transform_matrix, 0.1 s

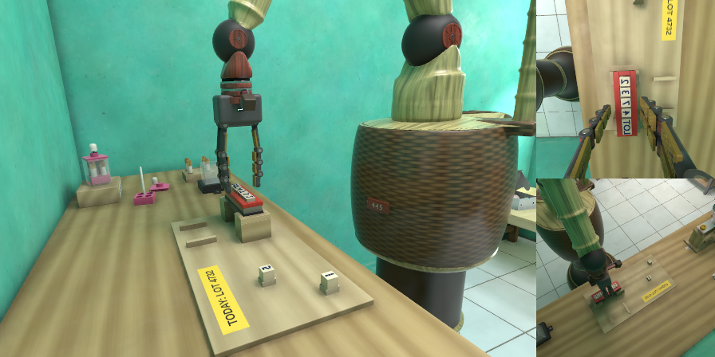R 497 -130 118, 1 -1 -100, 98 -19 1, 55. Camera 811 464 295, -52 -81 -26, -83 55 -4
matrix: 0.186 0.982 0.009 0.497 0.982 -0.186 -0.006 -0.130 -0.004 0.010 -1.000 0.118; gripper: 0.055

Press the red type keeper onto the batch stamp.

matrix: 0.187 0.978 0.097 0.483 0.982 -0.185 -0.025 -0.126 -0.006 0.099 -0.995 0.162; gripper: 0.090
